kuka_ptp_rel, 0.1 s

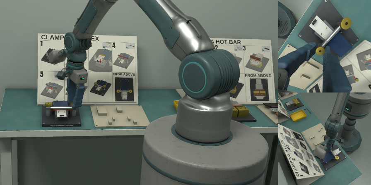R joints -28 52 89 0 32 96, 598 303 64, 10 5 -99, 92 38 11, 24. Torso joints 286. Camera -1053 498 727, 90 -25 -34, -24 -97 7

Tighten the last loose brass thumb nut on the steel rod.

PTP_REL {A1 -0.15, A2 0.00, A3 -0.05, A4 -0.51, A5 0.08, A6 1.78}
GRIP(9.5)
